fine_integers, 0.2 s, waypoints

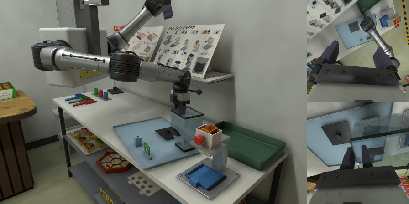R 543 53 173, 0 0 -100, 75 -66 0, 22. L 463 90 621, 24 9 -97, 34 -94 0, 93. Base. Camera 799 -892 545, -37 88 -31, 92 38 -1
54323,5321,17293,-28546,-13011,30,2183,46306,9029,62100,-30260,-5339,-3914,9336,0,0,0

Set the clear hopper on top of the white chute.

54320,5381,17230,-28549,-13009,12,168,46309,9034,62099,-30259,-5339,-3917,9336,-1,6,0
